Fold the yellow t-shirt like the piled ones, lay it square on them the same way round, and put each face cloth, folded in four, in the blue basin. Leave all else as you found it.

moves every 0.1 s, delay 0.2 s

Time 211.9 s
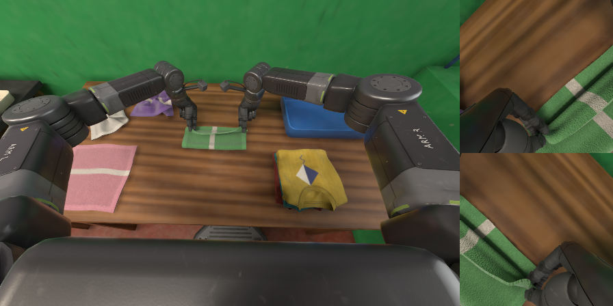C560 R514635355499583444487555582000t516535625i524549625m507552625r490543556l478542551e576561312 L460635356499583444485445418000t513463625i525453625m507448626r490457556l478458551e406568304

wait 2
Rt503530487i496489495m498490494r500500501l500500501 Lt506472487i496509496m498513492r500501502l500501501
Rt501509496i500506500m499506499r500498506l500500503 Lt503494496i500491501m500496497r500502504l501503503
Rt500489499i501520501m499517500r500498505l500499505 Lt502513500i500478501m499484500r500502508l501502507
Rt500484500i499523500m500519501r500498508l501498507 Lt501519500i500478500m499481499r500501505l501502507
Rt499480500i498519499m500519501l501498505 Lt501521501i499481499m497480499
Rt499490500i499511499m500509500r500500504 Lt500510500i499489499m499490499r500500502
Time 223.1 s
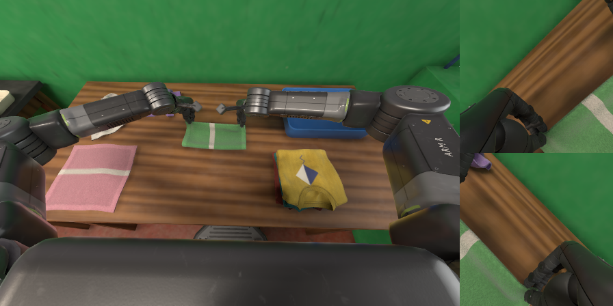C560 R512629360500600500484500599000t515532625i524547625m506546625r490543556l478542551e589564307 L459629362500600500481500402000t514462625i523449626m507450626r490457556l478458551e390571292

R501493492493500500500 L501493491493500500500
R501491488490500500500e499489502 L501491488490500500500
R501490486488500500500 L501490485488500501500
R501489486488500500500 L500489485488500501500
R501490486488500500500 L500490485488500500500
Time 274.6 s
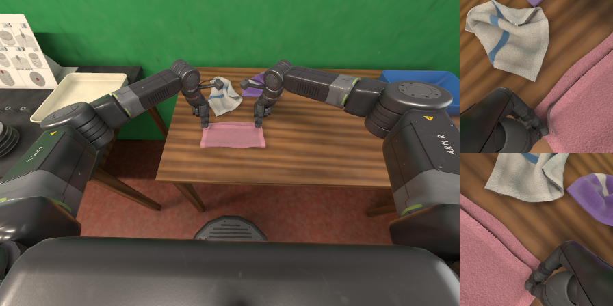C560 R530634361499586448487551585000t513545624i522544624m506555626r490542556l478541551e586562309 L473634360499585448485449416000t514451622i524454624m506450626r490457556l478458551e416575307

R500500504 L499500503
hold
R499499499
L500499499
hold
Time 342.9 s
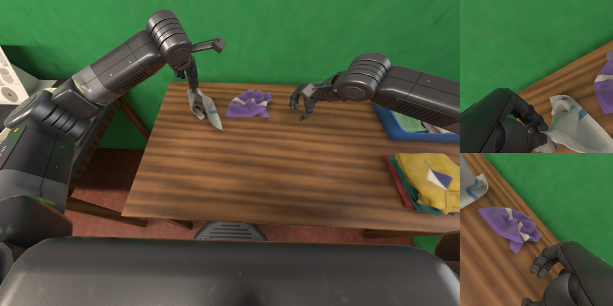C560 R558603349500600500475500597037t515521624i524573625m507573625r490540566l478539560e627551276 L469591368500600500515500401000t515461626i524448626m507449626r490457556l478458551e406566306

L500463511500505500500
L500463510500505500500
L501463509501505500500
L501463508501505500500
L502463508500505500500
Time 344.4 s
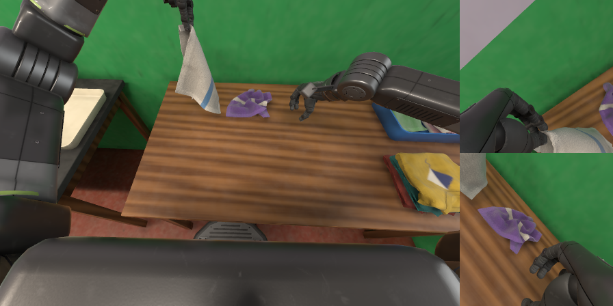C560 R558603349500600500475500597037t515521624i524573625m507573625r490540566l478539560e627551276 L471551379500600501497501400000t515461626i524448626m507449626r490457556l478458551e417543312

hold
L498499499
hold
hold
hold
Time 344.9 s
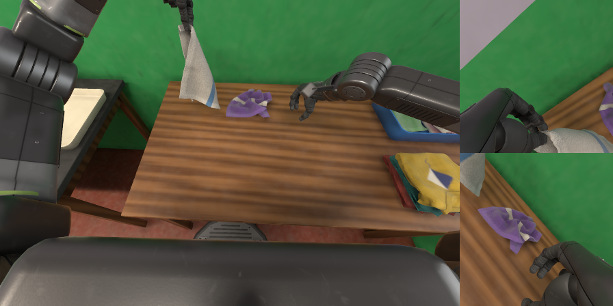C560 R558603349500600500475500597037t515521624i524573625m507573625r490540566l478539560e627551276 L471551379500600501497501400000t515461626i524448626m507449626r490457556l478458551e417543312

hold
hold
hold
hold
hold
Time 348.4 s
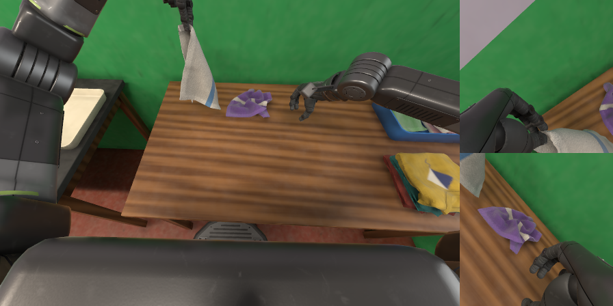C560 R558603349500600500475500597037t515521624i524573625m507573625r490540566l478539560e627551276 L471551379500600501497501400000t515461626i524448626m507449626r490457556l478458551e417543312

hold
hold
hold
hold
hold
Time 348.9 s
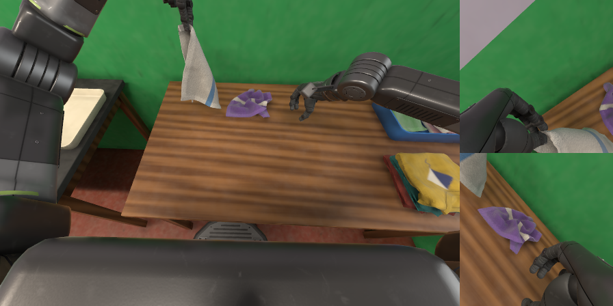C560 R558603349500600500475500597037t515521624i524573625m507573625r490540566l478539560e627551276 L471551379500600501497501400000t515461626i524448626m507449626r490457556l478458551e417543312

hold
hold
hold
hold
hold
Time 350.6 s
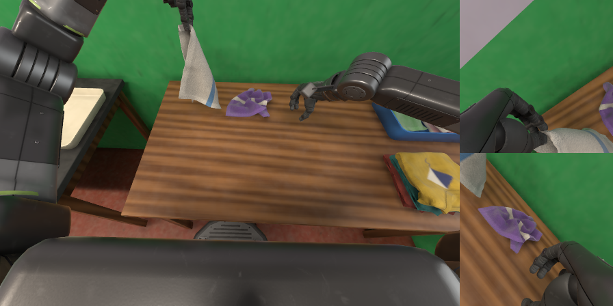C560 R558604347500600499475501597037t515521624i524573625m507573625r490540566l478539560e627551273 L471552378500600500497500400000t515461626i524448626m507449626r490457556l478458551e416543309

B451501496
B458501497
B472500498
B490500499
hold
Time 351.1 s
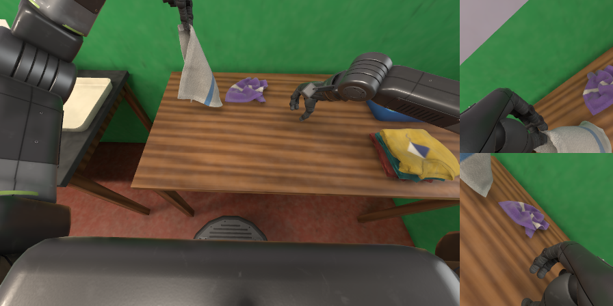C559 R558602350500600501475499597037t515521624i524573625m507573625r490540566l478539560e627551279 L471550380500600501497501400000t515461626i524448626m507449626r490457556l478458551e417543315

hold
hold
hold
hold
hold
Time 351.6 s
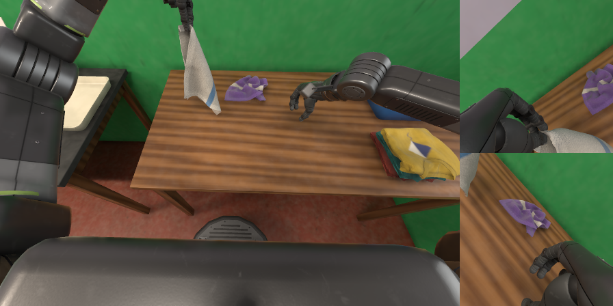C560 R558603348500600499475501597037t515521624i524573625m507573625r490540566l478539560e627551275 L471552379500600500497500400000t515461626i524448626m507449626r490457556l478458551e417543311

hold
hold
hold
hold
L499498498
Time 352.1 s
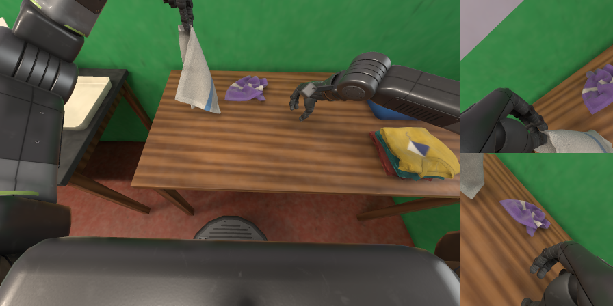C560 R558603349500600500475500597037t515521624i524573625m507573625r490540566l478539560e626551276 L471552379500600500497500400000t515461626i524448626m507449626r490457556l478458551e417543312

hold
hold
hold
hold
hold
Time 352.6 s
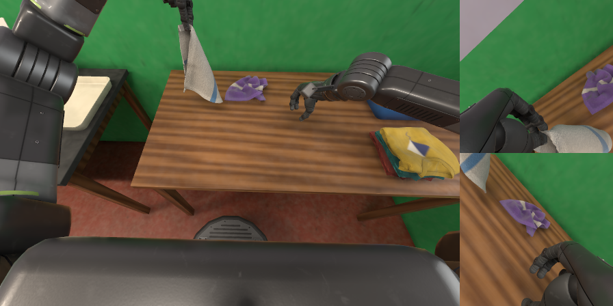C560 R558603349500600500475500597037t515521624i524573625m507573625r490540566l478539560e627551276 L471551379500600500497500400000t515461626i524448626m507449626r490457556l478458551e417543312

hold
hold
Re500507500
Re499516500
Re498523500
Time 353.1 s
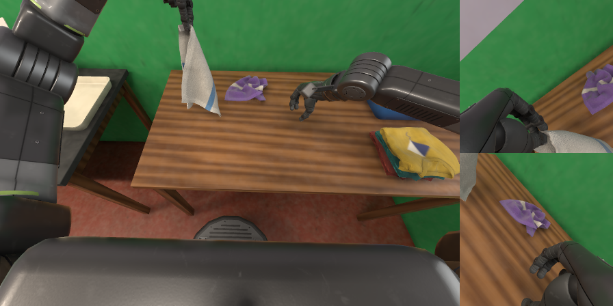C560 R558603349500600500475500597037t515521624i524573625m507573625r490540566l478539560e627552276 L471551379500600500497500400000t515461626i524448626m507449626r490457556l478458551e417543312

Re498523500
Re497523500
Re496524500
Re495525500
Re494526500
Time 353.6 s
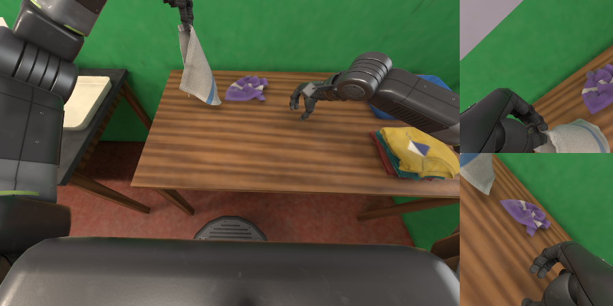C560 R558603349500600500475500597037t515521624i524573625m507573625r490540566l478539560e625563275 L471551379500600500497500400000t515461626i524448626m507449626r490457556l478458551e417543312

Re492527501
Re490528501
Re489529501
Re487529501
R499499499500501500500t500495500i500505500m500505500e487526501
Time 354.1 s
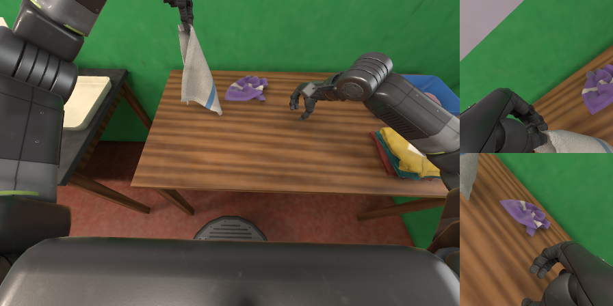C560 R558603349500600500475500597037t515521624i524573625m507573625r490540566l478539560e622576275 L471551379500600500497500400000t515461626i524448626m507449626r490457556l478458551e417543312

R497497500501502502500t500490500i500511500m500510500e491516501 L500499499500499500500
R496496500503505503500t500490500m500510500 L501499499500498500500
R494494500504508505500 L503499499500497500500
R492492499504510507500 L504498500500497500500
R490491500505511509500 L505498500500496500500
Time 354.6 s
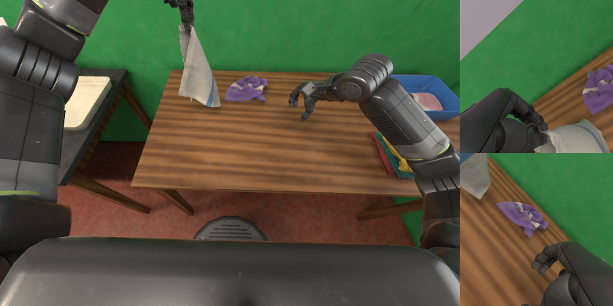C560 R557602349496600503482497598057t515511624i524583625m507583625r490540566l478539560e618584275 L472551380500600500499500400000t515461626i524448626m507449626r490457556l478458551e418543312

R489492500506512510500 L505498501500495500500
R488492499506513510500 L505498501500495500500
R487492499505513509500 L505498501500496500500
R487492499505513509500 L506498500500496500500
R486493499506512509500 L506499500500495500500
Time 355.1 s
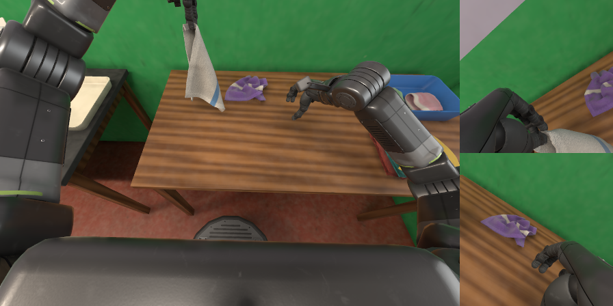C560 R551598350481597514504487599058t515510624i524583625m507584625r490540566l478539560e616588275 L475551380500600500507500400000t515461626i524448626m507449626r490457556l478458551e422541313

R486493498506513510500 L506499500501495500500
R485494498505513510500 L506498500501495500500
R484494498505513509500 L506498501500496499500
R484495498506513509500 L507498501500496499500
R484495498506513509500 L506499501500495500500
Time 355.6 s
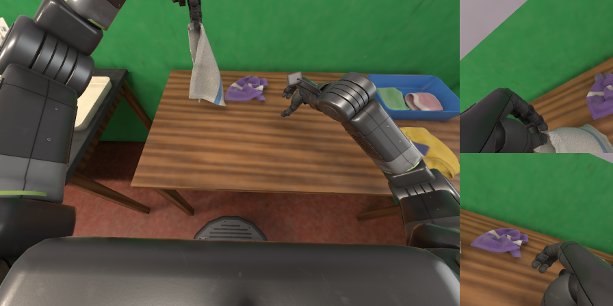C560 R544595350470591528528480594058t515510624i524583625m507584625r490540566l478539560e610595276 L478551381500600500515500401000t515461626i524448626m507449626r490457556l478458551e426540314

R483495499506512510500 L507498500500495500500
R483496498506512510500 L507498500500495500500
R483497498505513509500 L507498501500496500500
R482497498505513509500 L507499501500495500500e509494500
R481497498506513509500 L507498501500495500500e508492499
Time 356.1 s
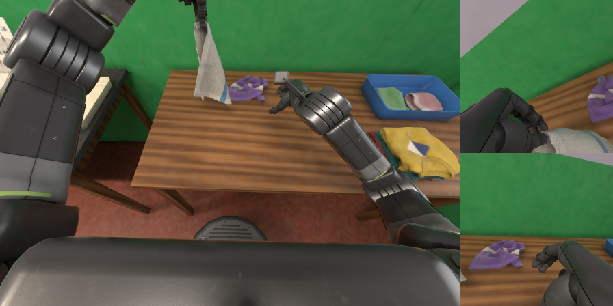C560 R536593350464582544551478583058t515510624i524583625m507584625r490540566l478539560e599603279 L482551382500600500522500403000t515461626i524448626m507449626r490457556l478458551e431539315

R480498497506513509500 L507498500500495500500e509489500
R480498496506513510500e471514508 L508499500500495500500e510491500
R479498496505512510500e470512507 L508499501500494500500
R478496496506512510500e468509505 L508497501501494500500
R477498495505513509500e466510503 L509498500501495500500
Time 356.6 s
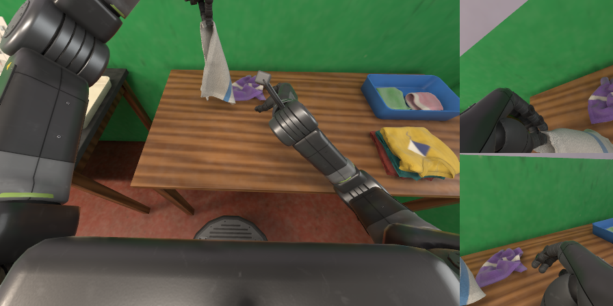C560 R527591350462571560572482567058t515510624i524583625m507584625r490540566l478539560e585610281 L486550383500600500531500405000t515461626i524448626m507449626r490457556l478458551e436534315

R477499495505513509500e463511501 L508498500500495500500
R476499494506513509500e460513498 L509498501500495500500
R476500494506513509500 L509499501500494500500
R475499494506513510500 L509499501500494500500
R475498494505512510500 L509498500500495500500
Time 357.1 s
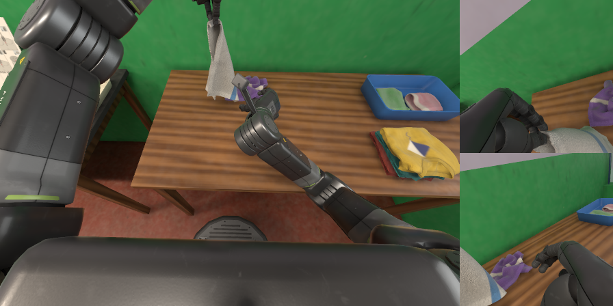C560 R516591348466560572586488550058t515510624i524583625m507584625r490540566l478539560e571615282 L490550384500600500539500408000t515461626i524448626m507449626r490457556l478458551e442533315

R477499494505511509500 L508499500500495500500
R479499494504510507500e473499500 L508498500501496500500
R484499495504508506500e482497503 L506498500501497500500
R489498497503505504500e490496504 L505498500500498500500
Re496498503
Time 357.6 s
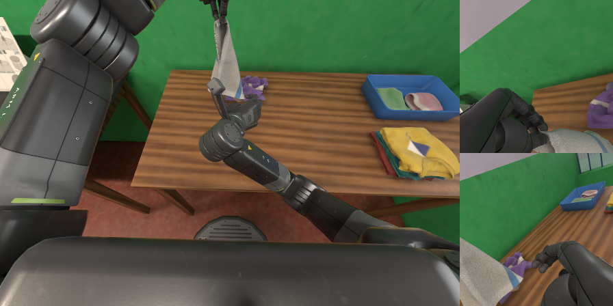C560 R505590346474548584595499531058t515510624i524583625m507584625r490540566l478539560e552616281 L494550385500600500547500412000t515461626i524448626m507449626r490457556l478458551e450531315

R499499499
hold
hold
hold
hold
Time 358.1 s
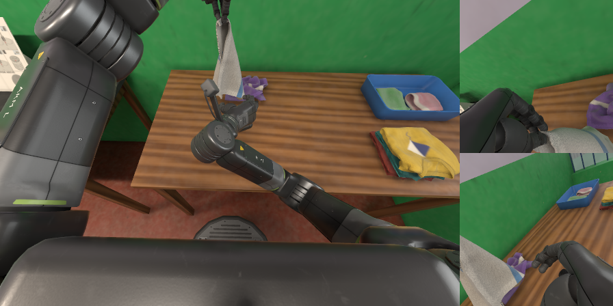C560 R504590346474547585596500529058t515510624i524583625m507584625r490540566l478539560e551616282 L495550385500600500548500412000t515461626i524448626m507449626r490457556l478458551e451531315

hold
L501499499
hold
hold
hold
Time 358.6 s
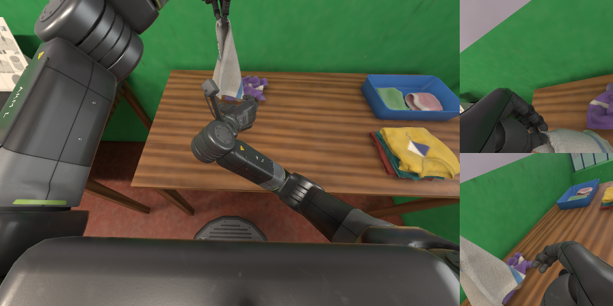C560 R504590346474547585596500529058t515510624i524583625m507584625r490540566l478539560e551616282 L495550385500600500548500412000t515461626i524448626m507449626r490457556l478458551e452531315

hold
hold
hold
hold
hold
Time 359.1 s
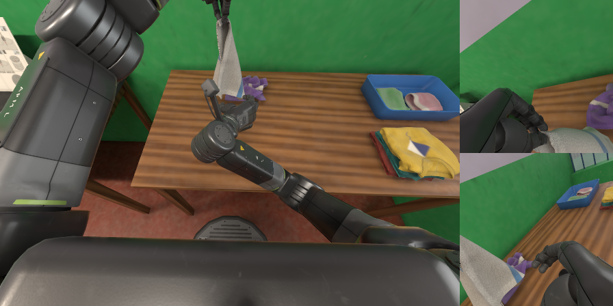C560 R504590346474547585596500529058t515510624i524583625m507584625r490540566l478539560e551616282 L495550385500600500548500412000t515461626i524448626m507449626r490457556l478458551e452531315

hold
hold
hold
hold
hold
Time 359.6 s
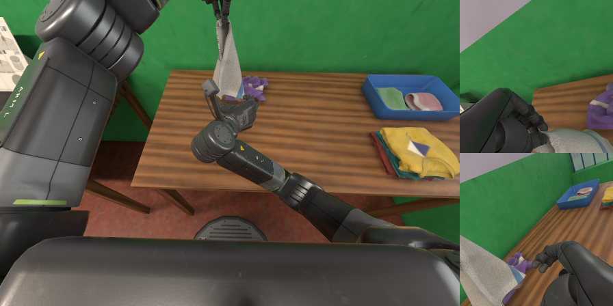C560 R504590346474547585596500529058t515510624i524583625m507584625r490540566l478539560e551616282 L495550385500600500548500412000t515461626i524448626m507449626r490457556l478458551e452531315

hold
hold
hold
hold
hold
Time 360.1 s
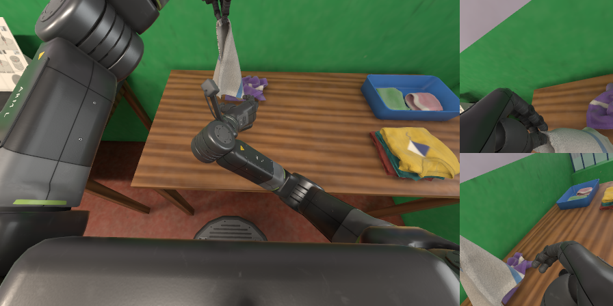C560 R504590346474547585596500529058t515510624i524583625m507584625r490540566l478539560e551616282 L495550385500600500548500412000t515461626i524448626m507449626r490457556l478458551e452531315

hold
hold
hold
hold
hold
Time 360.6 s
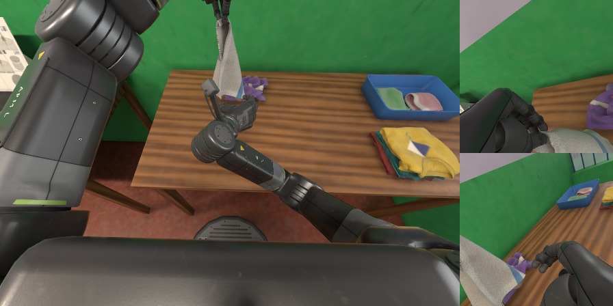C560 R504590346474547585596500529058t515510624i524583625m507584625r490540566l478539560e551616282 L495550385500600500548500412000t515461626i524448626m507449626r490457556l478458551e452531315

hold
hold
hold
hold
hold
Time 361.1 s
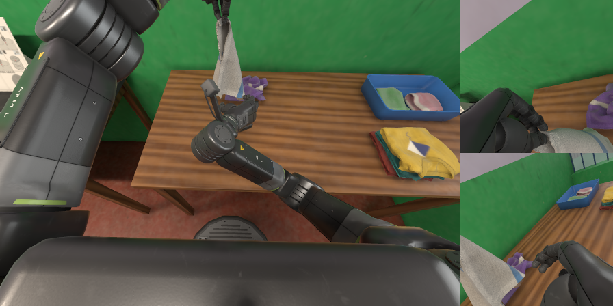C560 R504590346474547585596500529058t515510624i524583625m507584625r490540566l478539560e551616282 L495550385500600500548500412000t515461626i524448626m507449626r490457556l478458551e452531315

hold
hold
hold
hold
hold
hold
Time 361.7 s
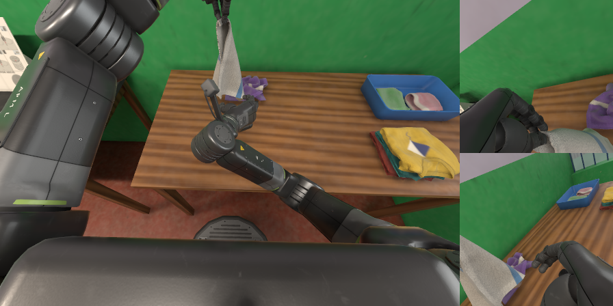C560 R504590346474547585596500529058t515510624i524583625m507584625r490540566l478539560e551616282 L495550385500600500548500412000t515461626i524448626m507449626r490457556l478458551e452531315

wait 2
R496499500500502500500
R492500502501503500500e491496504
R486499505502504500500e486494505
R483500507502506500500e482493505
R482499509503507501500
R482500510503508501500
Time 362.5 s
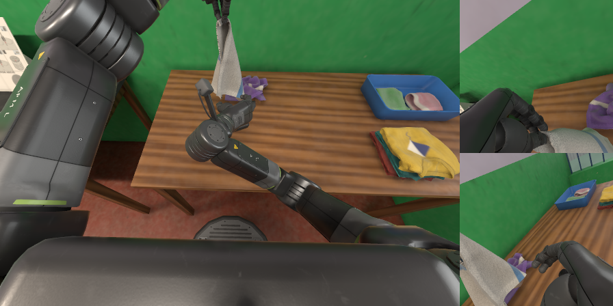C560 R500591347478546586597500525058t515510624i524583625m507584625r490540566l478539560e546614283 L495550385500600500548500412000t515461626i524448626m507449626r490457556l478458551e451531315

R485500512503507501500
R489501513503507501500e484491506
R493501514e493489510
R496502515e500488513
R498505516e505488514
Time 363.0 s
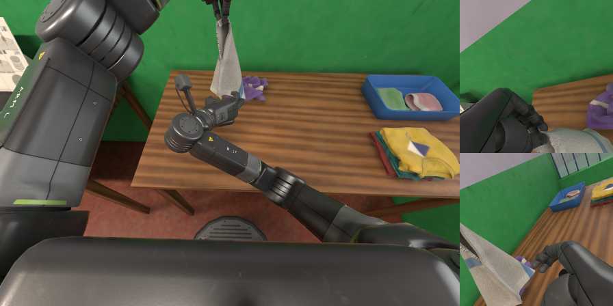C560 R493591354489541591599500512058t515510624i524583625m507584625r490540566l478539560e537609286 L495550385500600500548500412000t515461626i524448626m507449626r490457556l478458551e452531315

R499507517e506488514
R499508517e506488514
R499508516e506489513
R500507512e505491510
R501504509e503493507
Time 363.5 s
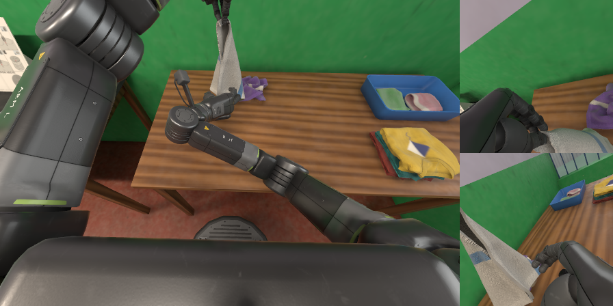C560 R492595362489541591599500512058t515510624i524583625m507584625r490540566l478539560e539604293 L495550385500600500548500412000t515461626i524448626m507449626r490457556l478458551e452531315

R501502504e502496504
hold
R500499499
hold
hold
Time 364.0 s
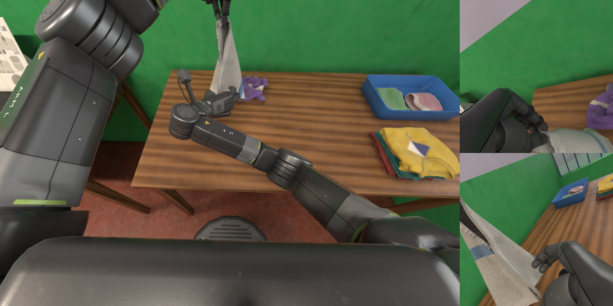C560 R492597366489541591599500512058t515510624i524583625m507584625r490540566l478539560e540602295 L495550385500600500548500412000t515461626i524448626m507449626r490457556l478458551e452531315

R500498501t500507500i500495500m500495500
R500498503e501494505
R500497504i500495500m500495500e502491508
R500497503t500504500i500495500m500495500e502491507
R500498501t500504500i500495500m500495500e501495504
Ri500495500m500495500
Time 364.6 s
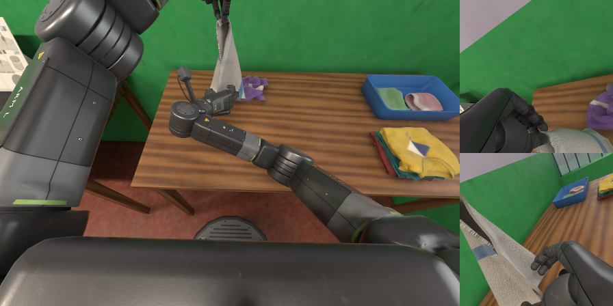C560 R491596368489541591599500512046t515517624i524578625m507578625r490540566l478539560e541599297 L495550385500600500548500412000t515461626i524448626m507449626r490457556l478458551e452531315

Rt500504500i500495500m500495500
Rt500504500i500495500m500495500
Rt500504500i500495500m500495500
Rt500504500i500495500m500495500
Rt500504500i500495500m500495500
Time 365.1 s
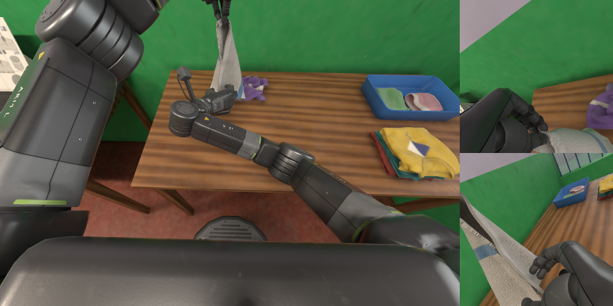C560 R491596368489541591599500512032t515523624i524570625m507570625r490540566l478539560e541599297 L495550385500600500548500412000t515461626i524448626m507449626r490457556l478458551e452531315

Rt500504500i500495500m500495500
Rt500505500i500495500m500495500
Rt500505500i500495500m500495500
Rt500505500i500495500m500495500
Rt500505500i500495500m500495500
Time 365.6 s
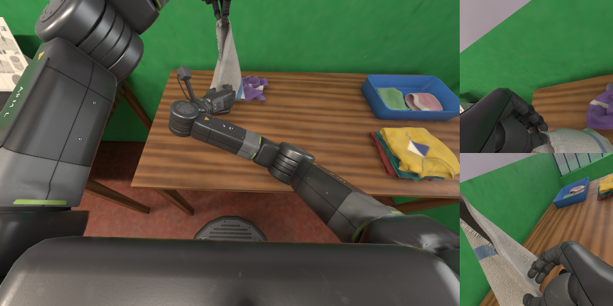C560 R491596368489541591599500512018t515529625i524562626m507562625r490540566l478539560e541599297 L495550385500600500548500412000t515461626i524448626m507449626r490457556l478458551e452531315

Rt500505500i500494500m500495500
Rt500505500i500494500m500495500
Rt500505500i500494500m500495500
Rt500505500i500494500m500495500
Rt500505500i500494499m500495500
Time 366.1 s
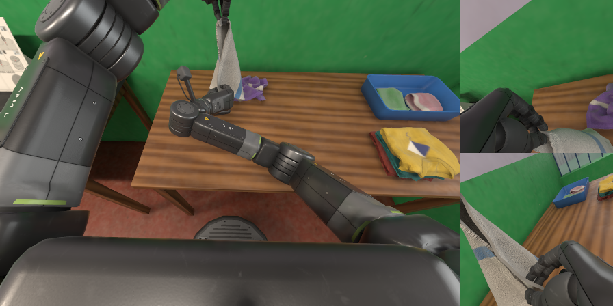C560 R491596368489541591599500512003t515536625i524554626m507554625r490540566l478539560e541599297 L495550385500600500548500412000t515461626i524448626m507449626r490457556l478458551e452531315

Rt500507499i500494498m500494499
Rt500509499m500494499
Rt501513496i498494498m499494497r500500499l500500499
Rt502527489i495488495m498488493r500500497l501501498
Rt504538481i493482492m497482489l501500497
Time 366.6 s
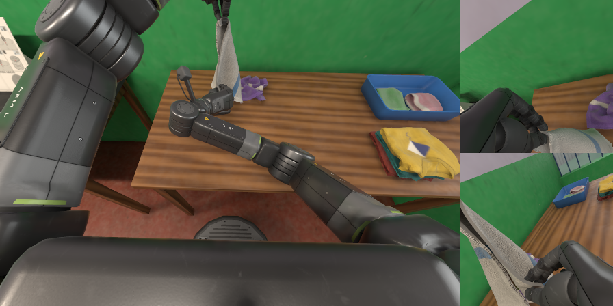C560 R491596368489541591599500512000t515537626i526551626m507552627r490540566l478539560e541599297 L495550385500600500548500412000t515461626i524448626m507449626r490457556l478458551e452531315

Rt505539480i493481491m497482489r500500497l501501497
Rr500500497
Rr500500497l501500498
Rr500500497l500500498
Rr500500497l500500498
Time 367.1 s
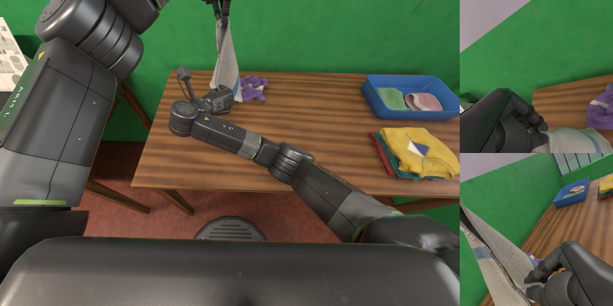C560 R491596368489541591599500512000t515538625i524550626m507550626r490540561l479540556e541599297 L495550385500600500548500412000t515461626i524448626m507449626r490457556l478458551e452531315

Rl500500498
Rr500501497l500501498
Rl500501498
hold
Rr500501499l500501499
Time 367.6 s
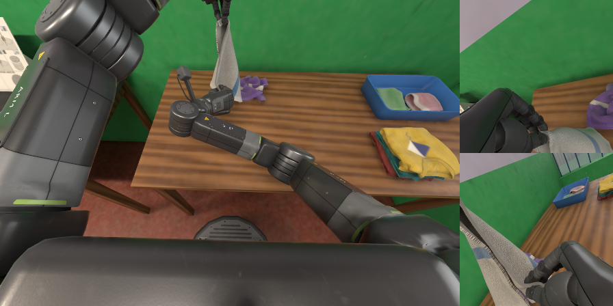C560 R491596368489541591599500512000t515538625i524550626m507550626r490541557l479541552e541599297 L495550385500600500548500412000t515461626i524448626m507449626r490457556l478458551e452531315

Rl500501499
Rr500501499
Rr499501499
hold
hold
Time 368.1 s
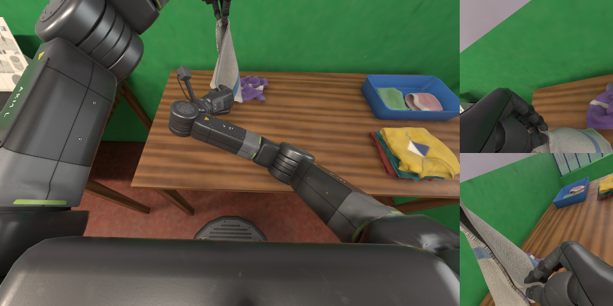C560 R491596368489541591599500512000t515538625i524550626m507550626r490542556l478542551e541599297 L495550385500600500548500412000t515461626i524448626m507449626r490457556l478458551e452531315

Rr500501500
hold
hold
hold
hold
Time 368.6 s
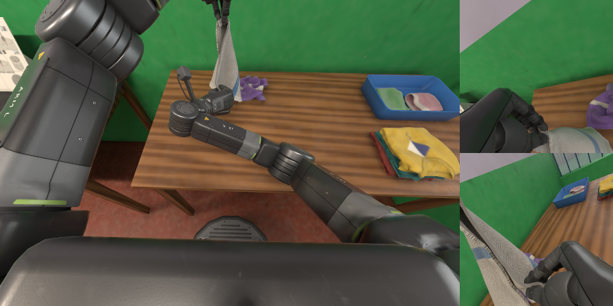C560 R491596368489541591599500512000t515538625i524550626m507550626r490543556l478542551e541599297 L495550385500600500548500412000t515461626i524448626m507449626r490457556l478458551e452531315

hold
hold
hold
hold
hold
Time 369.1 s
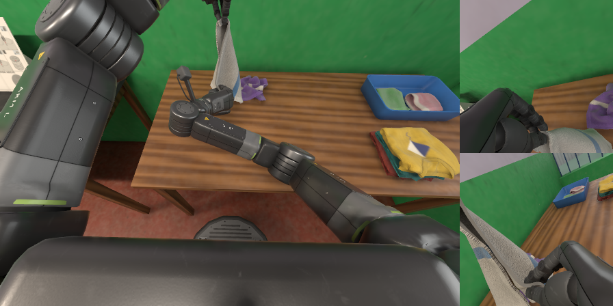C560 R491596368489541591599500512000t515538625i524550626m507550626r490543556l478542551e541599297 L495550385500600500548500412000t515461626i524448626m507449626r490457556l478458551e452531315

hold
hold
hold
hold
R503498499499498498500 L498500496500501500500
